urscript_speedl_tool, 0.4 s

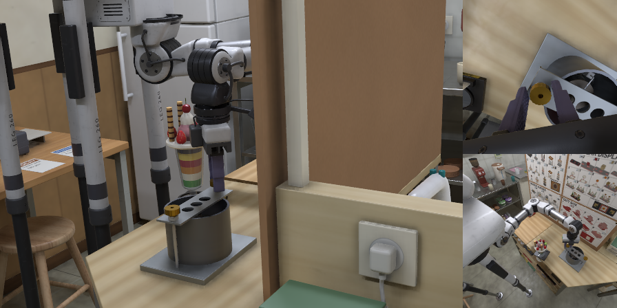R -52 426 1212, 0 100 1, 17 1 -98, 33. Base. Camera 551, -2 29 96, 100 6 0

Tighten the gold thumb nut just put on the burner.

speedl(in_tool([0.000, 0.000, 0.002, -0.02, 0.00, -2.08]), a=5)
rq_move(178)
set_base([0.000, 0.000, 0.000])
